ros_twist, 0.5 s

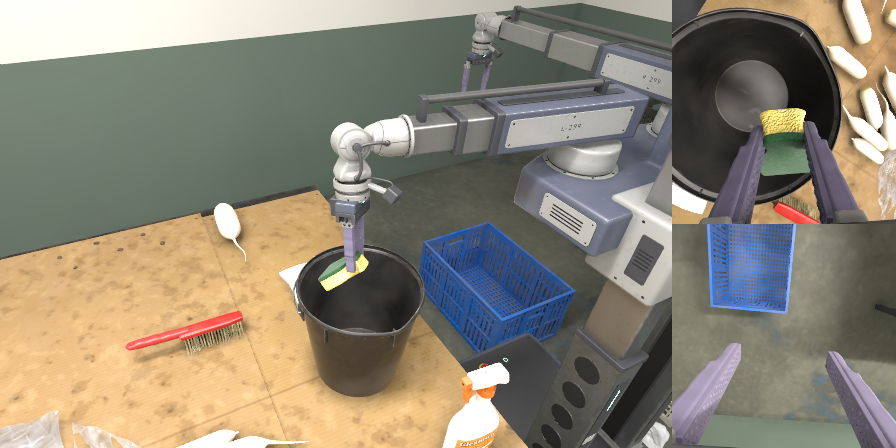R 793 -170 1117, 0 0 -100, 0 100 0, 80. L 88 688 1122, -20 3 -98, -65 74 16, 34. Camera -510 1008 1705, 73 -34 -59, -42 -91 0

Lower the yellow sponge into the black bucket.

right_twist: {linear: {x: -0.001, y: -0.001, z: 0.000}, angular: {x: 0.00, y: 0.00, z: 0.00}}
right_gripper: {position: 0.080}
left_twist: {linear: {x: -0.032, y: -0.037, z: 0.003}, angular: {x: -0.04, y: 0.04, z: 0.02}}
left_gripper: {position: 0.032}
